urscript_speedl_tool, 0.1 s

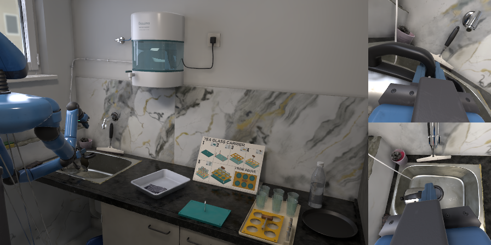R -691 522 1995, 15 75 65, 98 0 -22, 0. L -746 722 2024, 22 0 98, 92 -32 -21, 23. Base. Camera 810, 0 23 97, 100 -2 0

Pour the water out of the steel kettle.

speedl(in_tool([0.000, 0.000, 0.000, 0.00, 0.00, 0.00]), a=5) # right
rq_move(254) # right
speedl(in_tool([-0.008, 0.011, 0.006, 0.00, 0.03, 0.12]), a=5) # left
rq_move(255) # left
set_base([0.000, 0.000, 0.00])
